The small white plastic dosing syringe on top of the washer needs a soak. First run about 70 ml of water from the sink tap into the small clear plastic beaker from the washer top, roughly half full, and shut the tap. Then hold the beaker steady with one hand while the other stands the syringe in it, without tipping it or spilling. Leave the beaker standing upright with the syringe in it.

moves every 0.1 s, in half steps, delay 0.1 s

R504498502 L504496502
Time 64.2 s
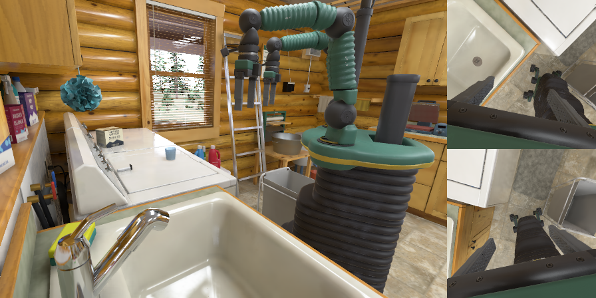C516 R558520536500600500544500590110e634446552 L519518448500600500544500590110e596445462

B501502504
B504508515
B507516529
B510523542
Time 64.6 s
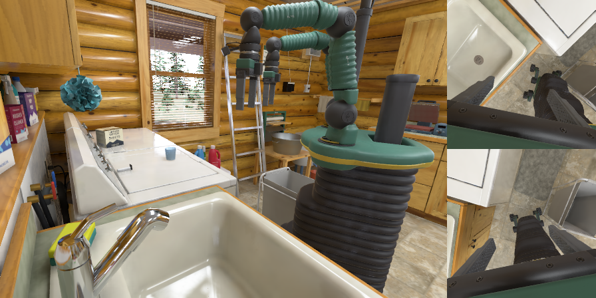C516 R555520531500600499540501592110e629446549 L520517442500600499540501592110e595445457

R493498485 B513529553
B515534562
L497502487 B516538568
B517539571
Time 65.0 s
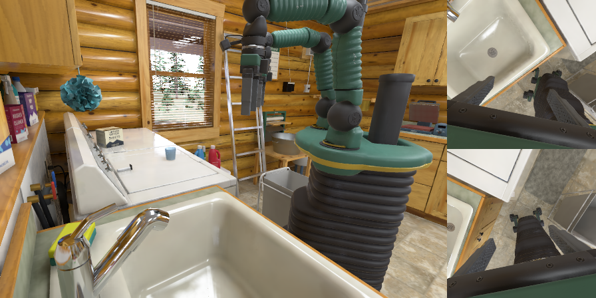C516 R538520501500600500522500597110e608446534 L520518408500600500522500597110e592445437

B517538571
B516537568
B514534562
B512528554
